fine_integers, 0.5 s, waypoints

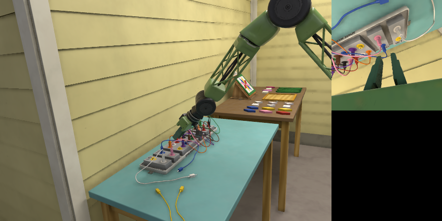R 953 38 963, 65 6 -75, 7 99 14, 22. Base. Camera 356 969 1400, 55 -80 -26, -83 -55 -8
95285,3772,96283,1474,24247,1361,2174,0,0,0

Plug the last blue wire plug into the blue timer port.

92671,4512,95299,7798,25867,2176,2174,5,-7,1
